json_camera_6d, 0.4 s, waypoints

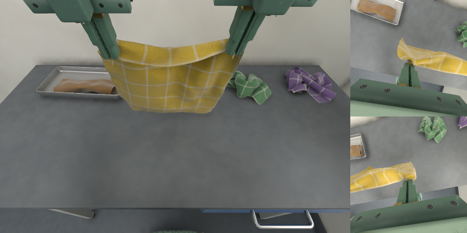R 98 -114 253, -1 41 91, 100 0 1, 2. L -106 -109 257, -1 41 91, 100 -1 1, 3. Base. Head 0 52. Camera 1320, 0 -61 -79
{"right": {"position": [0.098, -0.114, 0.253], "rotation": [-0.002, -0.914, 0.406, 1.000, 0.003, 0.013], "gripper": 0.002}, "left": {"position": [-0.106, -0.109, 0.257], "rotation": [-0.012, -0.913, 0.407, 1.000, -0.008, 0.010], "gripper": 0.003}, "base": [0.000, 0.000, 0.000], "head": [-0.002, 0.908]}

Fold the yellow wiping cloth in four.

{"right": {"position": [0.097, -0.114, 0.253], "rotation": [-0.002, -0.914, 0.405, 1.000, 0.003, 0.013], "gripper": 0.006}, "left": {"position": [-0.106, -0.108, 0.256], "rotation": [-0.012, -0.914, 0.406, 1.000, -0.008, 0.010], "gripper": 0.005}, "base": [-0.108, 0.000, 0.001], "head": [-0.001, 0.908]}
